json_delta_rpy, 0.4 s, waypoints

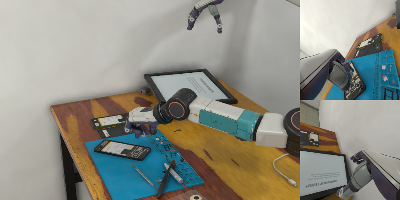R 541 13 274, 0 0 -100, 100 0 0, 93, tips 15 -10 122, 21 103 119, 4 105 123, -13 105 119, -28 101 98. L 602 471 45, 33 -5 -94, -93 13 -33, 0, tips 22 -45 80, 18 -48 119, 6 -37 86, -9 -31 78, -20 -32 71. Camera 44 1599 692, 38 -84 -39, -91 -40 -2

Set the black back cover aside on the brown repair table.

{"right": {"position": {"x": 0.3, "y": 0.1, "z": -0.2}}, "left": {"position": {"x": 4.6, "y": -7.5, "z": 22.4}, "rotation": {"roll": 1.2, "pitch": 7.9, "yaw": 0.1}, "thumb": {"thumb_x": 0.1, "thumb_y": -0.4, "thumb_z": 0.1}, "index": {"index_x": -0.1, "index_y": -0.8, "index_z": 0.4}, "middle": {"middle_x": 0.1, "middle_y": 0.0, "middle_z": 0.1}, "ring": {"ring_x": -0.1, "ring_y": 0.3, "ring_z": -0.4}, "little": {"little_x": 0.3, "little_y": -0.3, "little_z": -0.2}}}
